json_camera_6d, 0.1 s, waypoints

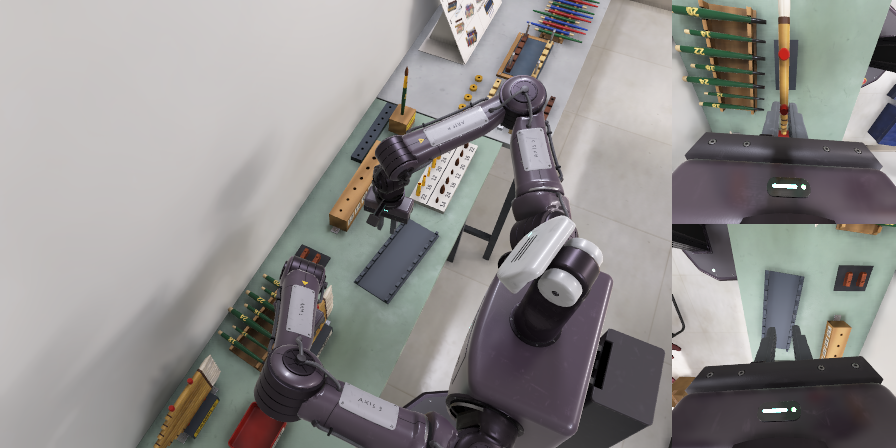R 129 7 1405, 3 55 84, -92 -31 24, 22. L -82 255 1343, 2 55 84, 84 45 -31, 12. Base. Camera 2220, -3 -55 -84
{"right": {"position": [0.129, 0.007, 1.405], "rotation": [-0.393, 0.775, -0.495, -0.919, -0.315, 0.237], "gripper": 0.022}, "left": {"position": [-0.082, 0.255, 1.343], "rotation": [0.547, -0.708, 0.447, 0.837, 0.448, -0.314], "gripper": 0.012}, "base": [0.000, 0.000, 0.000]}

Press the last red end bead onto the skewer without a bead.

{"right": {"position": [0.129, 0.007, 1.405], "rotation": [-0.393, 0.776, -0.494, -0.919, -0.315, 0.238], "gripper": 0.022}, "left": {"position": [-0.082, 0.258, 1.347], "rotation": [0.537, -0.714, 0.450, 0.843, 0.437, -0.313], "gripper": 0.000}, "base": [0.000, 0.001, 0.000]}
